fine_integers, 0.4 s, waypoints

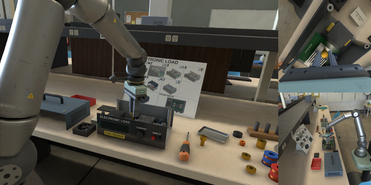R 457 -147 85, 0 0 -100, 71 70 0, 24. Base. Camera -194 -362 388, 91 28 -30, 31 -95 6
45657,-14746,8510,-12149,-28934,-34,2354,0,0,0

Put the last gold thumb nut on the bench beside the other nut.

45645,-14752,8844,-12226,-28901,-24,0,-13,-3,0
